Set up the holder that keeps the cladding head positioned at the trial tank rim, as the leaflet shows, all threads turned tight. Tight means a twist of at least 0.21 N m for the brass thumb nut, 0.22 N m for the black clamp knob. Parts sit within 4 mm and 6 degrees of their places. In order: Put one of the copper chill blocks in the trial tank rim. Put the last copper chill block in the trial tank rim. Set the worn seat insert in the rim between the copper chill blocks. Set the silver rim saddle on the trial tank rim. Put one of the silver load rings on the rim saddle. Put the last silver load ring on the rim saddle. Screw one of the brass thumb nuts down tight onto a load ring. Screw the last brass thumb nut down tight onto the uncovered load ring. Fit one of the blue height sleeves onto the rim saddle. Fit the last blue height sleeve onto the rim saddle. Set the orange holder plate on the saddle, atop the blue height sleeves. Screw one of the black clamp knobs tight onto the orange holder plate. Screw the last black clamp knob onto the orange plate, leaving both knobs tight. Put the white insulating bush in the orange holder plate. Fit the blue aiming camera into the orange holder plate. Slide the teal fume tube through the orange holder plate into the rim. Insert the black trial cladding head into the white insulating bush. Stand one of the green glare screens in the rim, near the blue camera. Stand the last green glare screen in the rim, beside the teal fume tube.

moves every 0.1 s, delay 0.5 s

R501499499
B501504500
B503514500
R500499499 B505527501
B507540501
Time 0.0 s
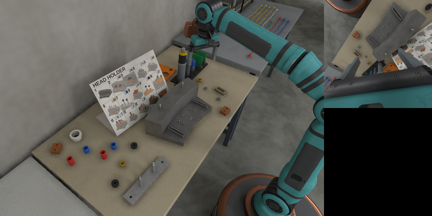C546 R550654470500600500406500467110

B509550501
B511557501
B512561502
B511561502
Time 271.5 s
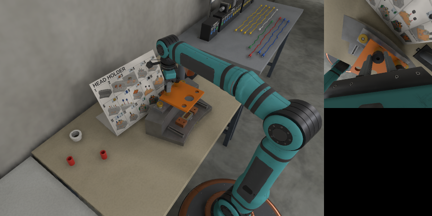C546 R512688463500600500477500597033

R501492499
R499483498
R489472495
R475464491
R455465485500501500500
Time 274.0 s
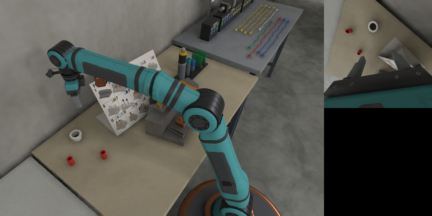C546 R411681432501600501483499599075

R499558499
R501540499
R502525499
R501512499
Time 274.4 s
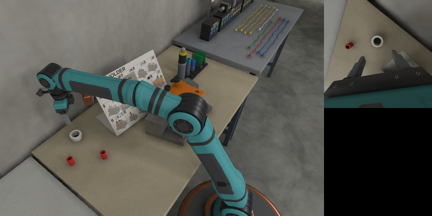C546 R397704427500600500484500599075

R501505500
hold
R501499500
hold
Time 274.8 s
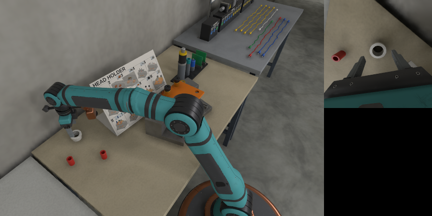C546 R396726427500600500483500599075

hold
R502502499
R503506499
R503511499
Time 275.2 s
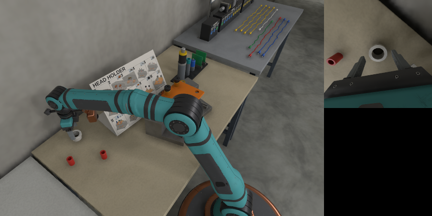C546 R396729427500600500483500599075

R502513500
R502512500
R501509500501500500500
hold
R501501499500500500460
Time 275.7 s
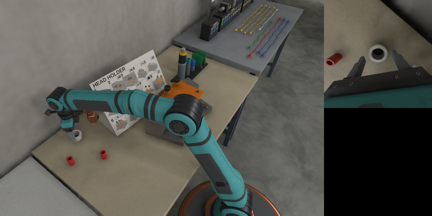C546 R396731427500600500483500599075

R501499499500500500460
R501499500500500500460
R501498499500500500490
R501497500500500500490
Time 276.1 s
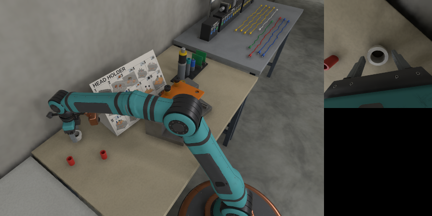C546 R396735427500600500483500599075

R501491500500500500490
R501482500
R501466499
R501450499
R502434499
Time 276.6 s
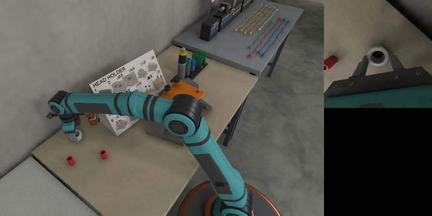C546 R396736427500600500483500599057

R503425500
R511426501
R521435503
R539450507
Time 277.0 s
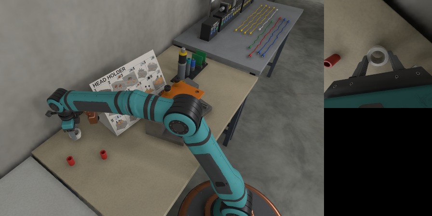C546 R396731427500600500483500599056

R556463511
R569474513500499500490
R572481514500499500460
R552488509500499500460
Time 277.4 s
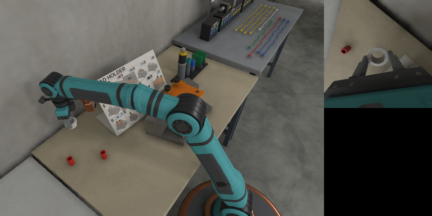C546 R397708427500600500483500599057

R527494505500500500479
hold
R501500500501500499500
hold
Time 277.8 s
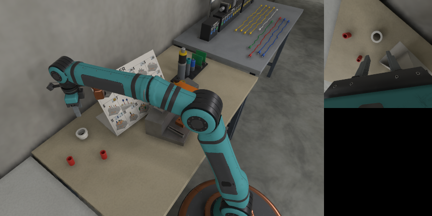C546 R413693430500600500483500599043

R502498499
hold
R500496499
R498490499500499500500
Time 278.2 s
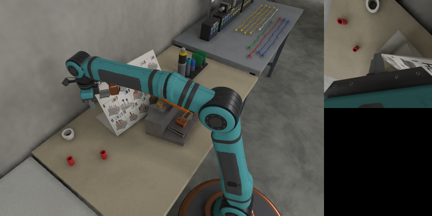C546 R426691433499600500482500598000

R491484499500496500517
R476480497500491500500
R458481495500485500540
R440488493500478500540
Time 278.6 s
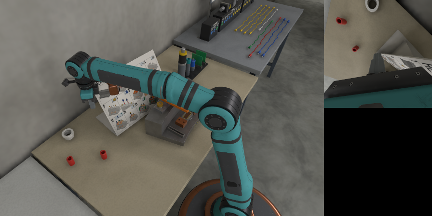C546 R426691433500600501482499598000

R432500493500475500536
R433516493500475500500
R442533493499479501500
R454552494499483501500
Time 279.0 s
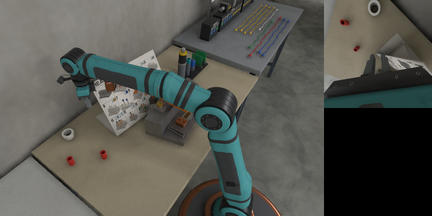C546 R421686432500600501476499597028

R467565496500487501500
R478574497500491501500
R487573497
R494565498500498500500
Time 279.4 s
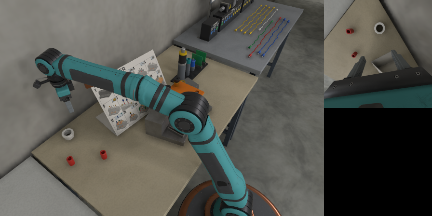C546 R398687430501600501450500587074

R498552499
R500536500
R501522500
hold
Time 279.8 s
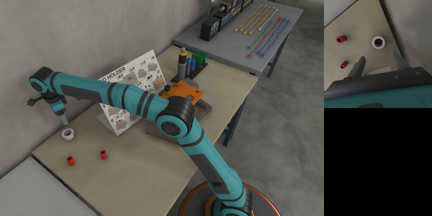C546 R387710429501600500438500578074

hold
R501499499
hold
hold
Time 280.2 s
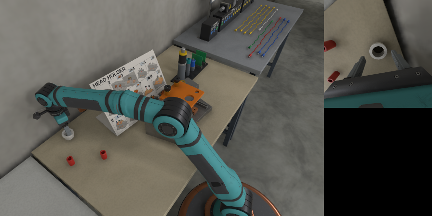C546 R385728429501600500437500577074

R501502500500500501500
R501506500
R501511500
R501513500
R501512500
R501508500
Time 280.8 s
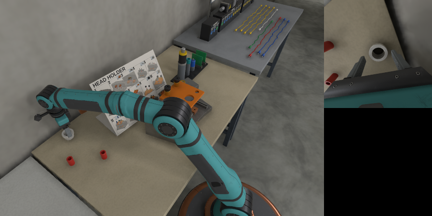C546 R385729429501600500437500578074

hold
R502500499500500501460
R502499499500500501460
R502498499500500500460
